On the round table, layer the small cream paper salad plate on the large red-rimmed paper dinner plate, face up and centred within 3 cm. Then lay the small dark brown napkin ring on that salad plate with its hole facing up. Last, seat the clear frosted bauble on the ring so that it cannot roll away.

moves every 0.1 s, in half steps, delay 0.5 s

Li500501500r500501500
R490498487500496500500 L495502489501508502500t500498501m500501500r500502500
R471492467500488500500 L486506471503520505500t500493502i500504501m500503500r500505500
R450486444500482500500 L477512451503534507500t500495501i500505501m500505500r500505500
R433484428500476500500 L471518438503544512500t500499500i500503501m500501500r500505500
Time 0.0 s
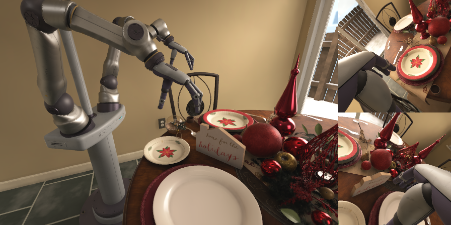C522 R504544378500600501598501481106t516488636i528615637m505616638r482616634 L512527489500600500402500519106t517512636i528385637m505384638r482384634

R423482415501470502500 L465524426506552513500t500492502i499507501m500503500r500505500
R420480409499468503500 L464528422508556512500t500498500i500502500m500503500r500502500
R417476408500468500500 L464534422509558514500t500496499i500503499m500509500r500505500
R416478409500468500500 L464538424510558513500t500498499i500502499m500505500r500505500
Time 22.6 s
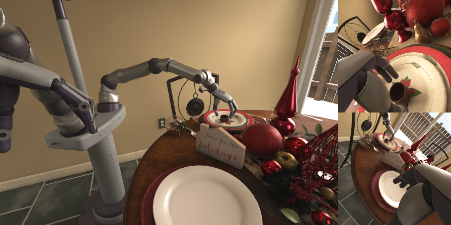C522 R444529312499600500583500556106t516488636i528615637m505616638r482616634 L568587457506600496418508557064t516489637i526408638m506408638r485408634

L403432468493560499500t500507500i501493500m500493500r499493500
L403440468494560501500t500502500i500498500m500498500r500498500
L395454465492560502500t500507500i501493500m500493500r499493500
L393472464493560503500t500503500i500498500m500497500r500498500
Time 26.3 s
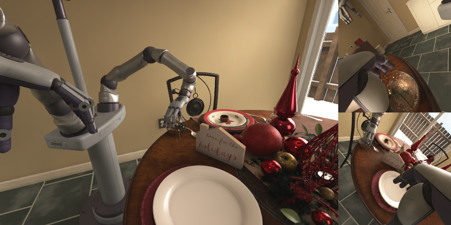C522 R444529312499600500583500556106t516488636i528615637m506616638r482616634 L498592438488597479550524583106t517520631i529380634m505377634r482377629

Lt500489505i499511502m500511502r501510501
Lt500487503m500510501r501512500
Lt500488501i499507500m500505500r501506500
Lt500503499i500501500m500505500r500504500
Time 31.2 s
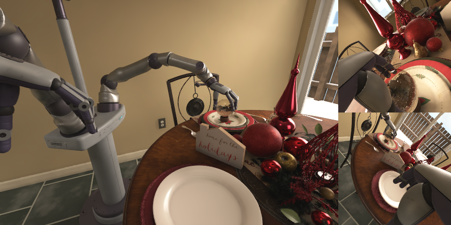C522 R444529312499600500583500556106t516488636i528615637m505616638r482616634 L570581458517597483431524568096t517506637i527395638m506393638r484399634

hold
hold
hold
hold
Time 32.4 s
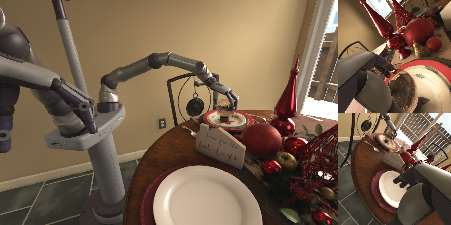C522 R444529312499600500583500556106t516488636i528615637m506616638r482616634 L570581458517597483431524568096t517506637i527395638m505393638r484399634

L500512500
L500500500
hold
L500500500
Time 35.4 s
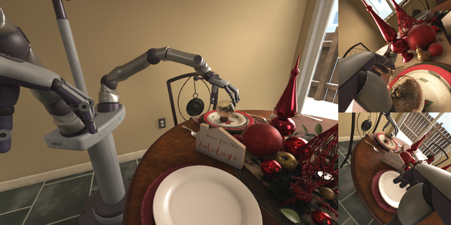C522 R444529312499600500583500556106t516488636i528615637m505616638r482616634 L567568461518597483431525568106t517518632i529379634m505378635r482378630

L482468528
L492482515
hold
hold
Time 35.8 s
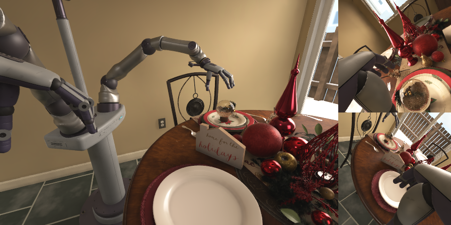C522 R444529312499600500583500556106t516488636i528615637m506616638r482616634 L561551470518597483431525568106t517518632i529379634m505378635r482378630

hold
hold
hold
hold
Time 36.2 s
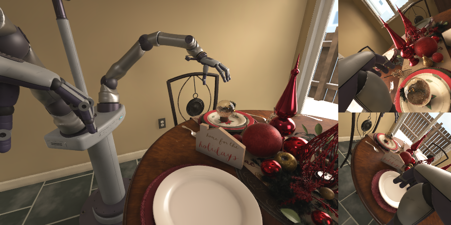C522 R444529312499600500583500556106t516488636i528615637m505616638r482616634 L558547474518597483431524568106t517518632i529379634m506378635r482378630

hold
hold
hold
hold
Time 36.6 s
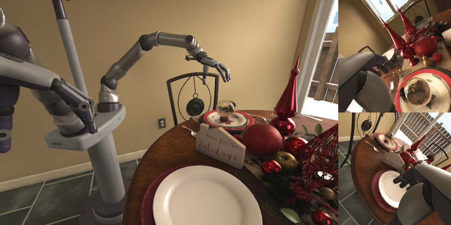C522 R444529312499600500583500556106t516488636i528615637m506616638r482616634 L558547474517597483431524568106t517518632i529379634m505378635r482378630

hold
hold
hold
hold
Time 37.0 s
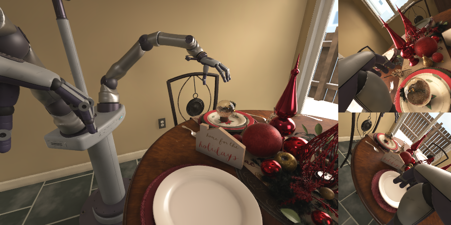C522 R444529312499600500583500556106t516488636i528615637m505616638r482616634 L558547474517597483431524568106t517518632i529379634m506378635r482378630

done
